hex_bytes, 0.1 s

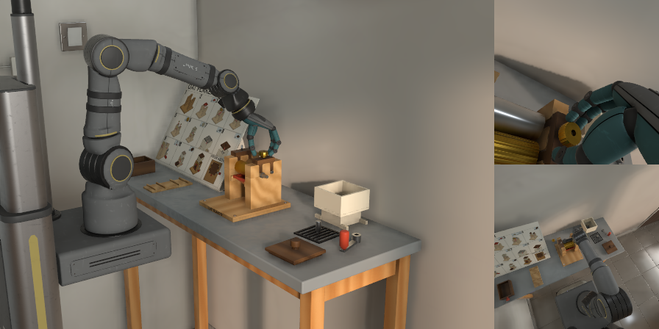R 38 446 1651, -1 100 -1, 98 1 18, 30, tips 13 18 105, 21 60 105, 6 61 105. Base. Camera 610, 0 28 96, 100 1 0

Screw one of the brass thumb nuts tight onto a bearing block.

7F57F77FE8007FC636A07800800800800800800800800800800800800
